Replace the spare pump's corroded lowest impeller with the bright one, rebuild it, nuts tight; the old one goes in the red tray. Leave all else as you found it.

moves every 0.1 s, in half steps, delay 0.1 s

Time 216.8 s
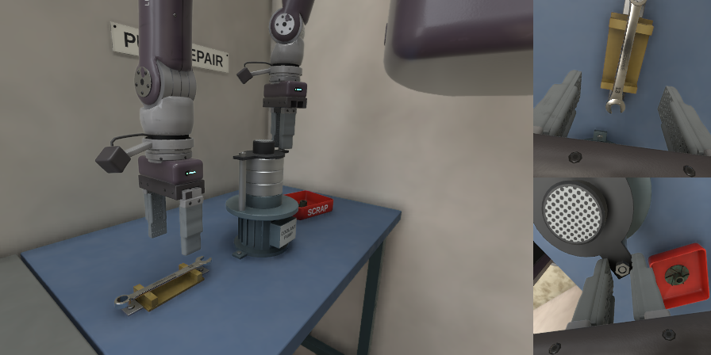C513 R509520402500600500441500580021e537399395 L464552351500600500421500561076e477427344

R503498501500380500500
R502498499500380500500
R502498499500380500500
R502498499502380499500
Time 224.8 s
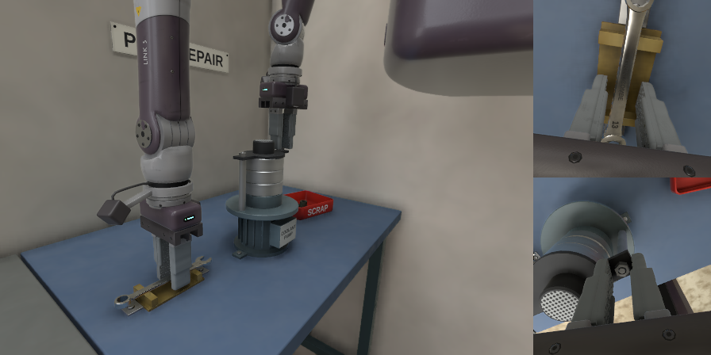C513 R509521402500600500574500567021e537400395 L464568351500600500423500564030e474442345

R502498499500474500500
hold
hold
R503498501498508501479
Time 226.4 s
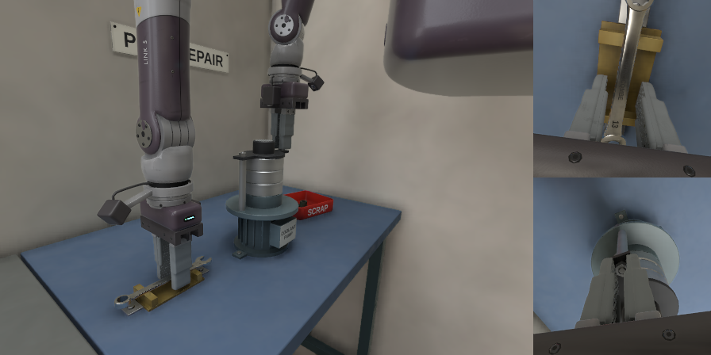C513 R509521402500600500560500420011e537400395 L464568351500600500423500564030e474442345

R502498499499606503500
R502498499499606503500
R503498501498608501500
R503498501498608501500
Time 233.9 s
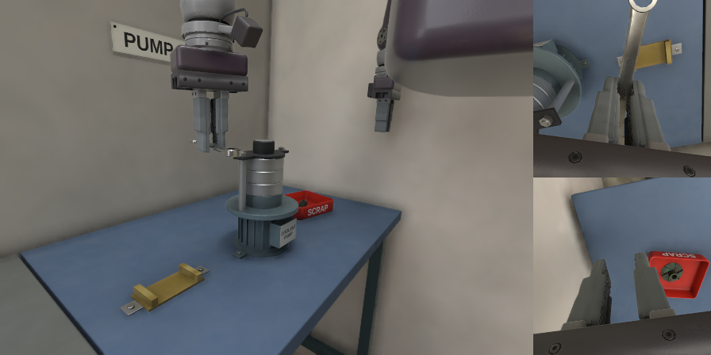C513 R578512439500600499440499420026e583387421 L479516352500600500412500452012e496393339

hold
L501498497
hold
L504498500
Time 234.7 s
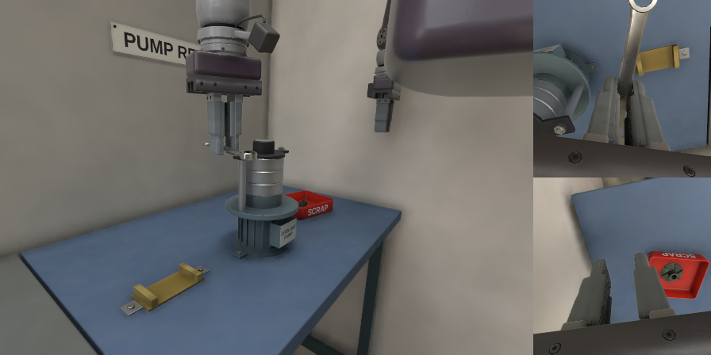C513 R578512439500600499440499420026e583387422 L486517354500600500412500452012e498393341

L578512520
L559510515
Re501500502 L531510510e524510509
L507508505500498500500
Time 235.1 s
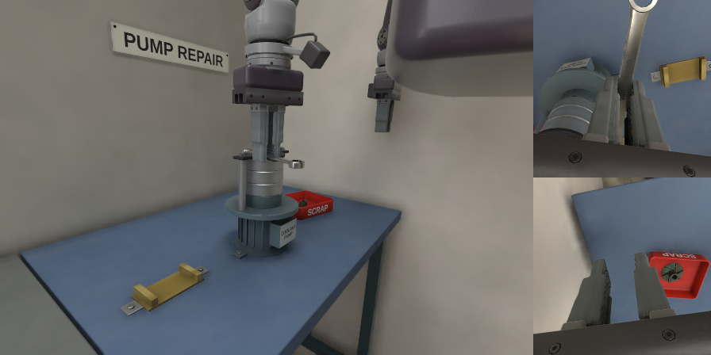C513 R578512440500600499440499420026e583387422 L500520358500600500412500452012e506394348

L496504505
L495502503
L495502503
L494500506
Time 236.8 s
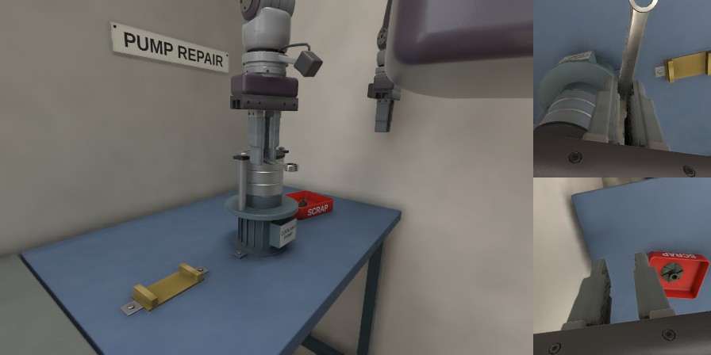C513 R578512439500600499440499420026e583387422 L498522362500600500412500452012e507397350

hold
hold
L495500496500502500500
L491502496500508500500
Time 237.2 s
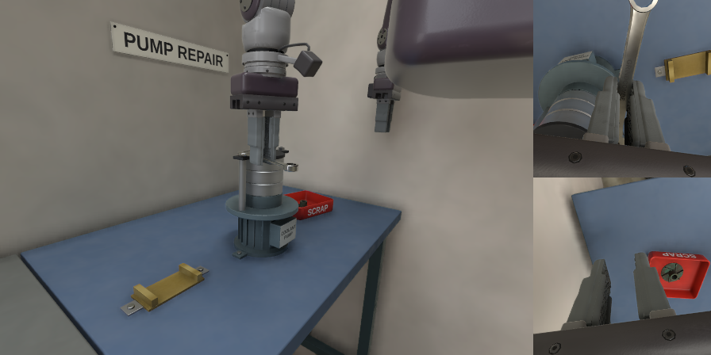C513 R578512440500600499440499420026e583387422 L498522362500600500412500452012e507397350

L485502495500518500500
L482500492500528500500
L473500490500542500500
L466500489500556500500
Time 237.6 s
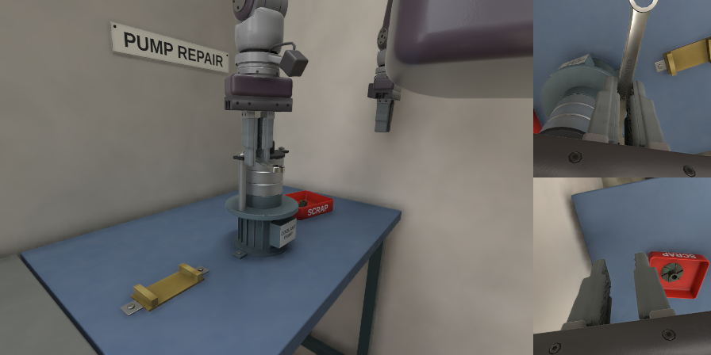C513 R578512439500600499440499420026e583387422 L495522361500600500405500468012e505397349

L461500492500564500500
L461500497500566500500
L463498503500566500500
L463498507501566502500
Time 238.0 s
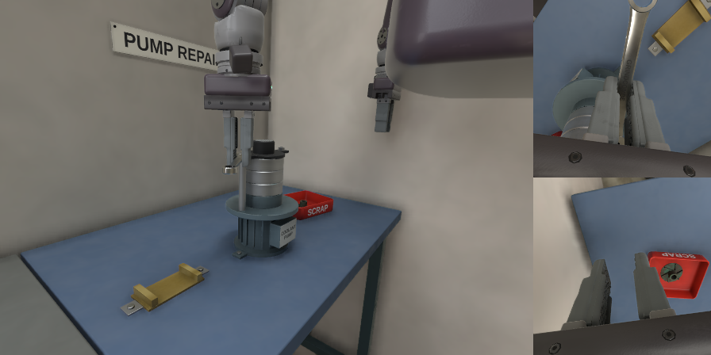C513 R578512439500600499440499420026e583387422 L488522360500600500401500513012e500398347

L463500512503568501500
L465498515503568501500
L468498521501570502500
L471498526501570502500
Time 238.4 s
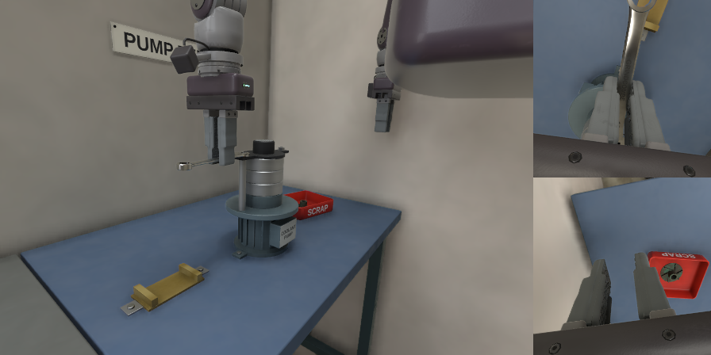C513 R578512439500600499440499420026e583387422 L480522362501600500417500556012e497399346

L476498530501572502500
L478498534501574502500
L484498537503574501500
L488498539503574501500
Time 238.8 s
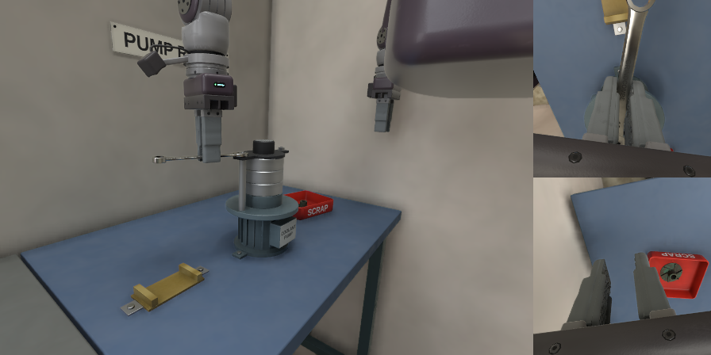C513 R577512439500600499440499420026e583387422 L475522367501600499451501587012e495401348

L493498541503574501500
L501498541503576501500
L506498543503576501500
L510498542503576501500
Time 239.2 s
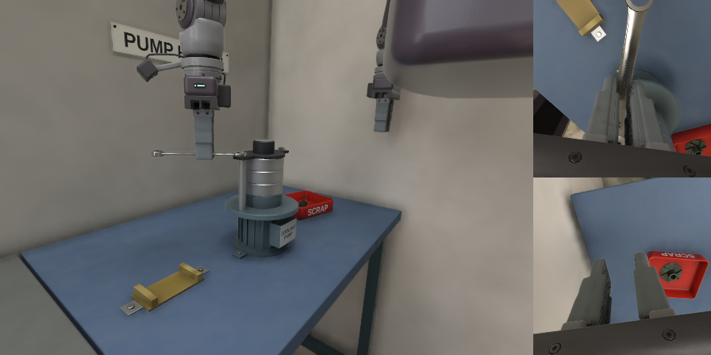C513 R577512439500600499440499420026e583387422 L472522375500600499496501600013e495404351

L516498537503568501500
L518498531503558501500
L520498523502548499500
L520498519502540499500
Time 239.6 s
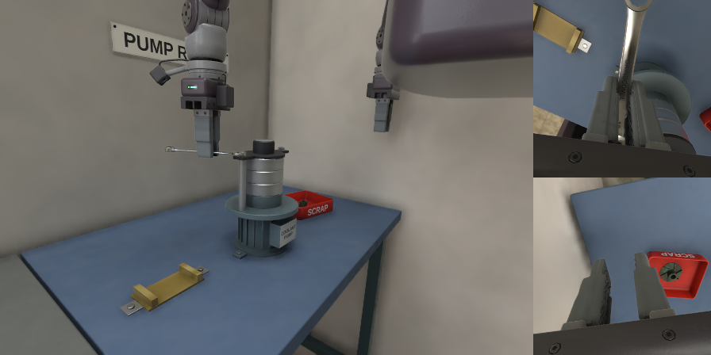C513 R577512439500600499440500420026e583387422 L472522381500600500533500595013e496405354

L519498512
L518498508502520499500
hold
hold
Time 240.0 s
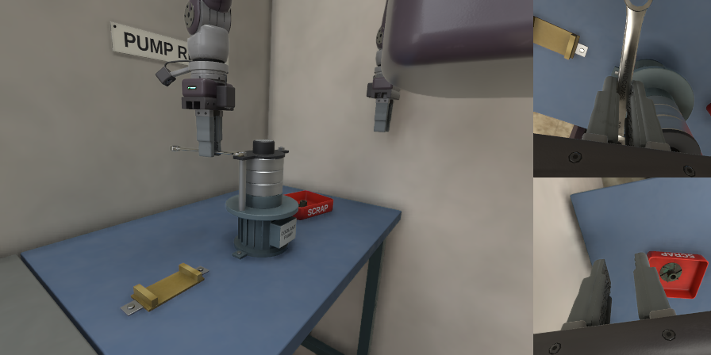C513 R577512439500600499440500420026e583387422 L473522382499600500541500591013e497405355

L519498510500526500500
L522498515499536498500
L525498516501540497500
L525498516502538499500
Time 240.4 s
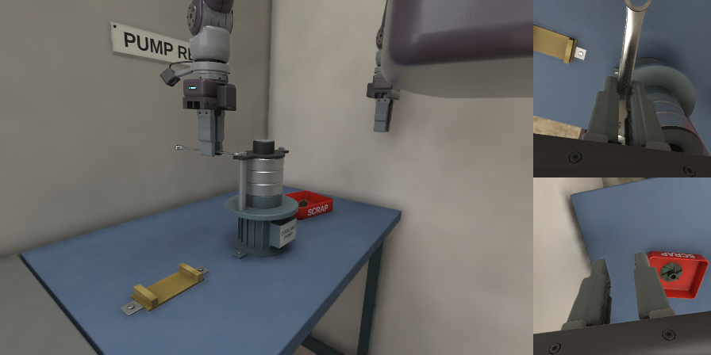C513 R577512439500600499440500420026e583387422 L473522384499600500550500587013e497405355

L525498511501530497500
L522498506
hold
hold
L516498496499502498500
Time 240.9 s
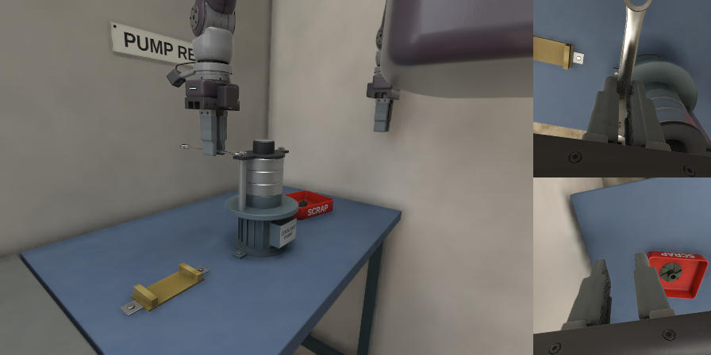C513 R577512439500600499440500420026e583387421 L474522385499600501557500582013e498406356

L511498491499488498500
L509498488499484498500
L501498490499484498500
L495498491
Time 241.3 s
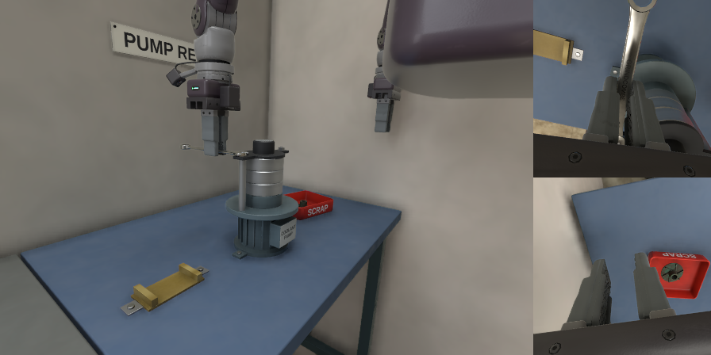C513 R578512439500600499440499420026e583387422 L475522384499600501552500585012e498405356

L489498497
L482494501
L478494499501496502500
L479494487503476501500
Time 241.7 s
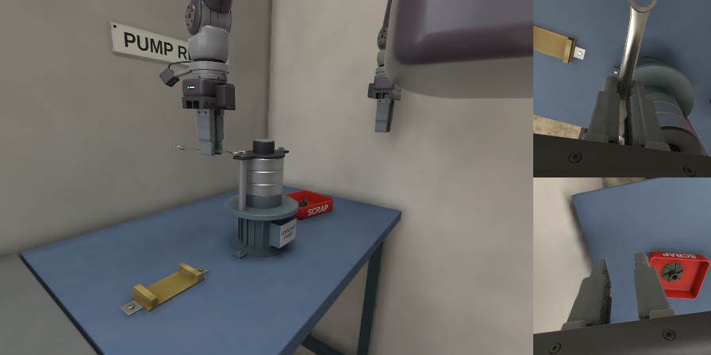C513 R578512439500600499440499420026e583387422 L472522384500600500548500588012e496406355

L479496471500454500500
L485496453500436500500
L494498441500422500500
L505498437498416501500
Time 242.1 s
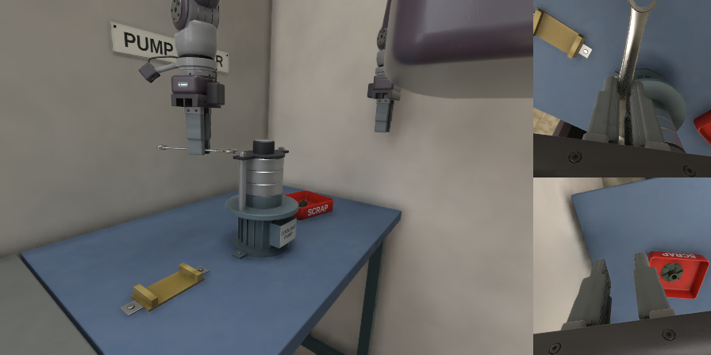C513 R578512439500600499440499420026e583387422 L468521379500600501519499598012e493405352

L514498439498418501500
L519498448500430500500
L518498460499444498500
L512498477497468499500
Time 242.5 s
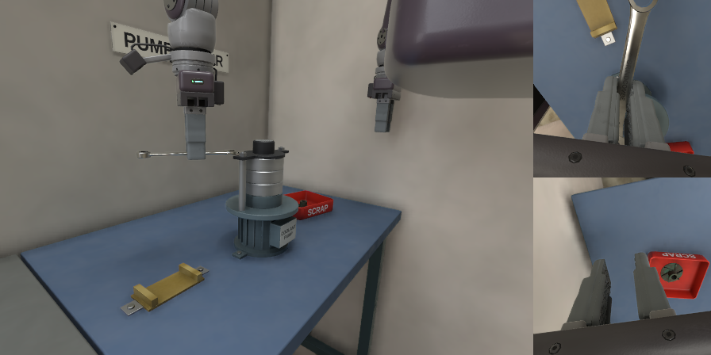C513 R578512439500600499440499420026e583387422 L470521366500600501461499592012e493401346

hold
L502498499500498500500
hold
hold
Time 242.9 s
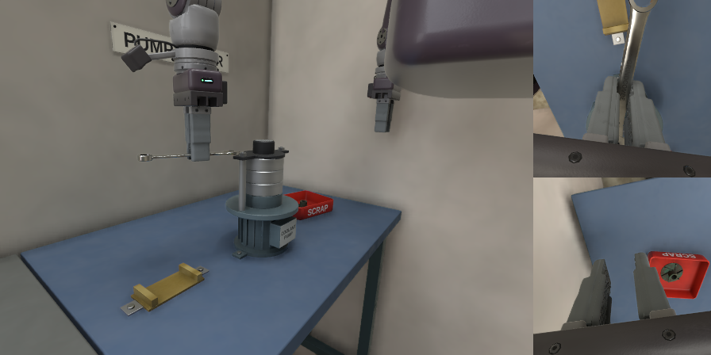C513 R578512439500600499440499420026e583387422 L472521364500600500448500585012e493401345

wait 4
L502498499
hold
hold
hold
L503502501
L504504502
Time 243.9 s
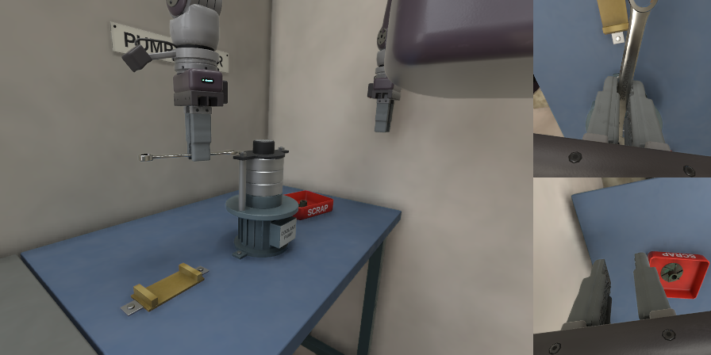C513 R578512439500600499440499420026e583387422 L472521364500600500447500585012e493401345

L505502504
L505500504
L506500503
L508498502
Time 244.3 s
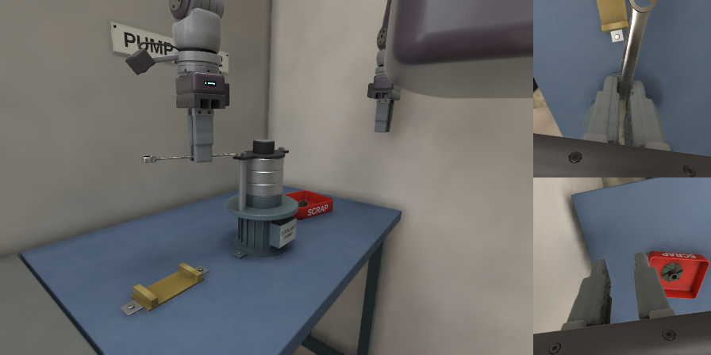C513 R578512439500600499440499420026e583387422 L472522365500600500447500585012e493401346

L508498502
L509498504
L510498506
L509498504
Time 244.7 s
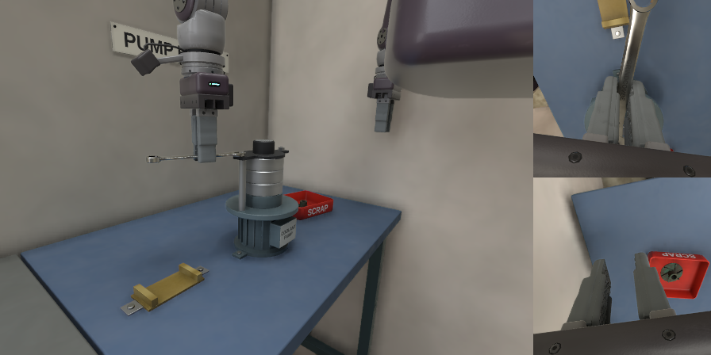C513 R578512439500600499440499420026e583387422 L474522366500600500448500585012e494401347

L505498501
hold
hold
L504500502500506500500
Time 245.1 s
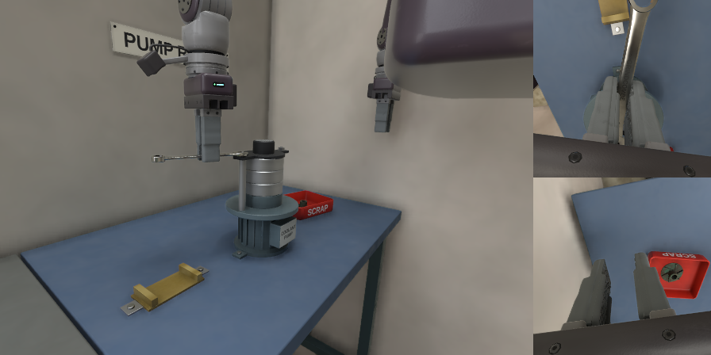C513 R578512439500600499440499420026e583387422 L475522367500600500447500585012e495401347

L504502507500510500500
L501500509500516500500
L498498508500524500500
L495498512500530500500
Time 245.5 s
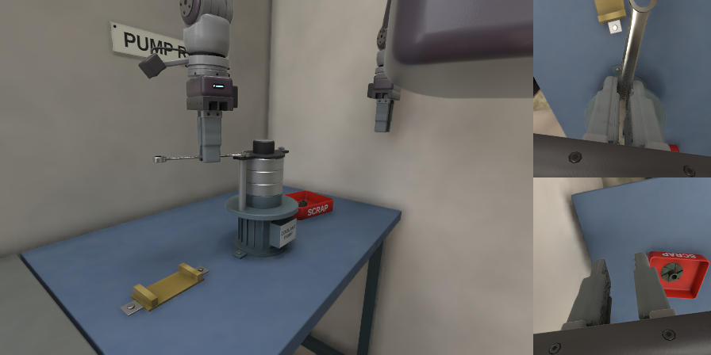C513 R578512439500600499440499420026e583387422 L475523369500600500453500588012e495402348

L494498517502538499500
L494498517503534501500
hold
hold
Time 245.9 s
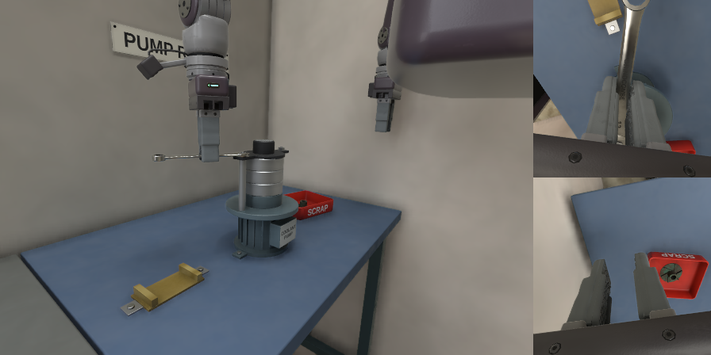C513 R578512439500600499440499420026e583387422 L475523369501600499463501593013e495403349

L492498518503532501500
L492498526503542501500
L493498527504546502500
L495498528504544502500
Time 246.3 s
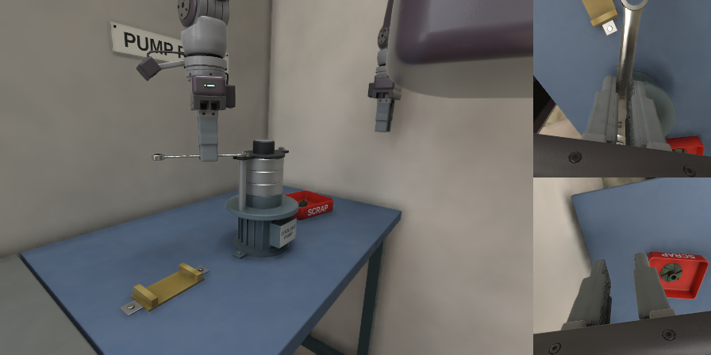C513 R578512439500600499440499420026e583387422 L474523371501600498472502596014e495403350

L495498524504534502500
hold
hold
hold
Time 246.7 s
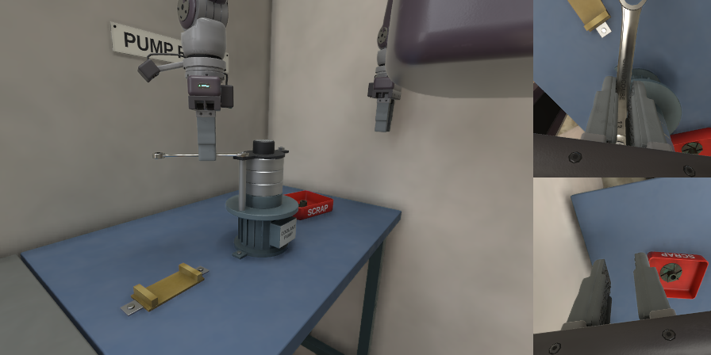C513 R578512439500600499440499420026e583387422 L474523372501600498484502599014e495404351

L497498523504530502500
L498498529504540502500
L500498532504546502500
L500498532505544501500
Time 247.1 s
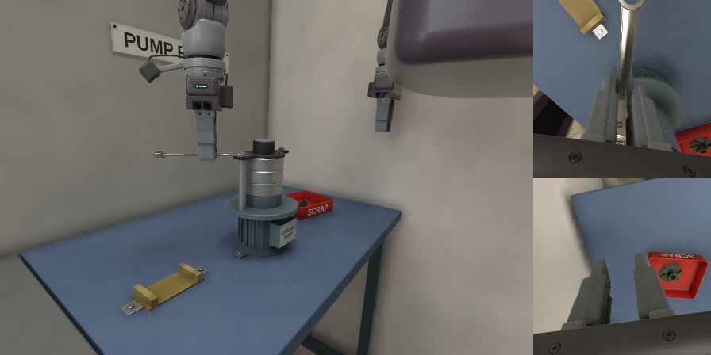C513 R577512439500600499440500420026e583387422 L473523373501600498495502600015e495404351

L500496532506536503500
L498496533
hold
hold
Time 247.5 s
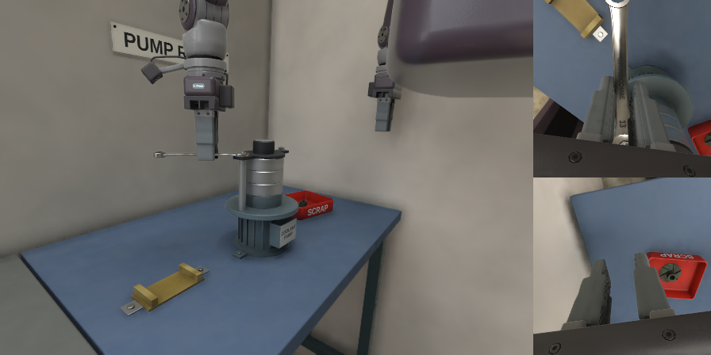C513 R577512438500600500440500420026e583387422 L473523373501600497504503600018e495405352

L498496517506492503500
L499496503506466503500
L501498495505462501500
L503498489503474501500
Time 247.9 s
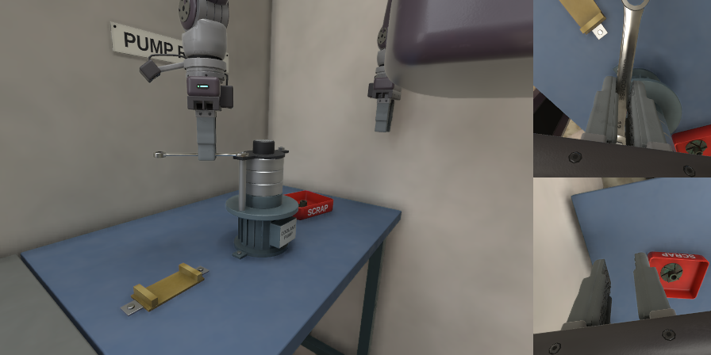C513 R578512439500600499440499420026e583387422 L473523373500600499486501599013e495404351

L498496488503486501500
L491494489
L484494488
L481492488500498500500
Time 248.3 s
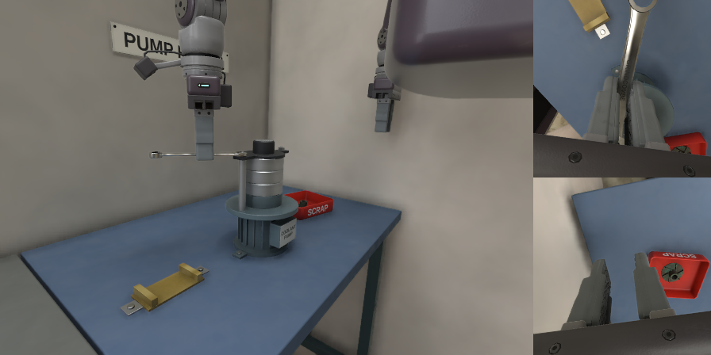C513 R578512439500600499440499420026e583387422 L472522371500600500477500597012e494403349

L489476493500488500500
L502458499500474500500
L520446511498448501500
L533444525498426501500
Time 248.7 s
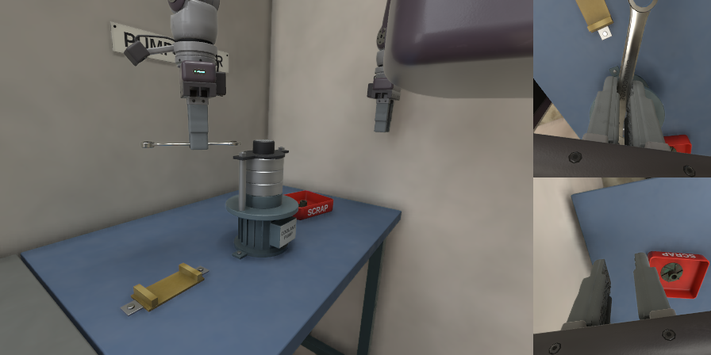C513 R578512439500600499440499420026e583387422 L471516371500600500463500593012e495400347

L544454532500412500500
L550468538499404498500
L550482538499400498500
L549490537502400499500
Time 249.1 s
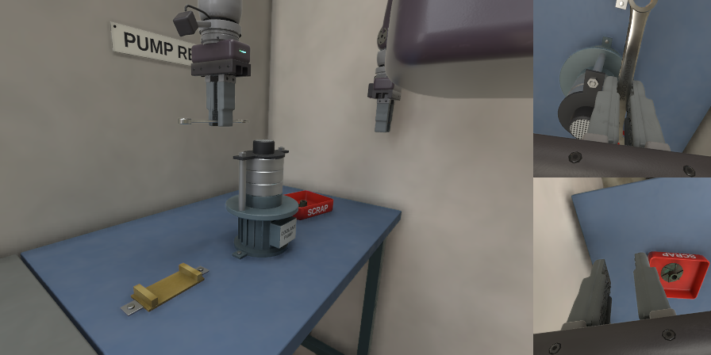C513 R578512439500600499440499420026e583387422 L480508378500600499413500549012e503393347

L548494535502400499500
L547496533500400500500
L545500534500400500500
L544502532502400499500
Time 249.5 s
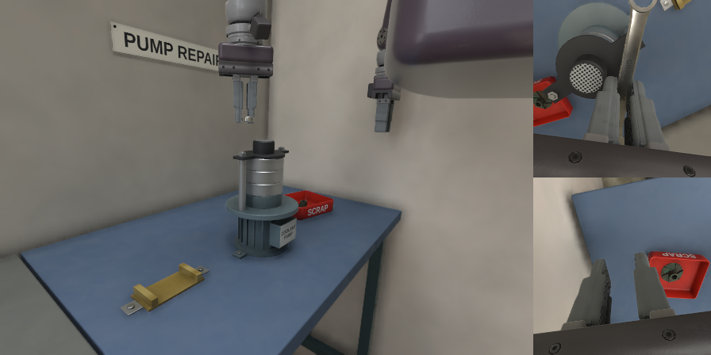C513 R578512439500600499440499420026e583387422 L490507386499600500403499477012e509393351

L541502532502400499500
L541502532500402500500
L543504531500400500500
L543506531502400499500
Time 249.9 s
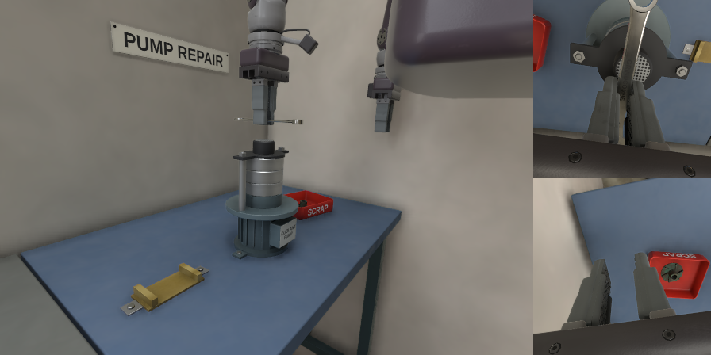C513 R578512439500600499440499420026e583387422 L498508394499600499444499417012e514394356

R501498497 L543506531502400499500
L543508531500400500500
L544508532500400500500
L547510533502400499500
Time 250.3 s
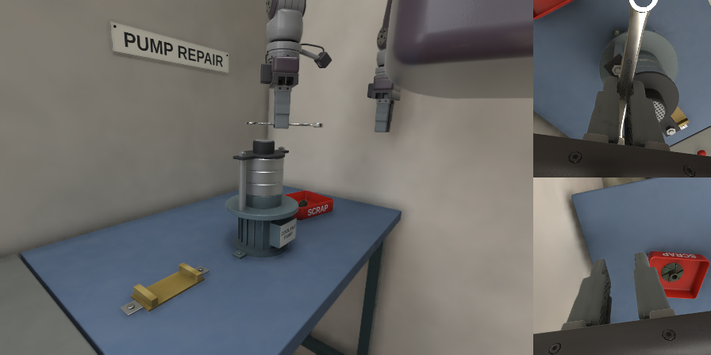C513 R578512440500600499440499420026e583387422 L508510401500600499515499401012e519397361

L549510537503400501500
L551512537501402502500
L555514540500402500500
L556516542502408499500
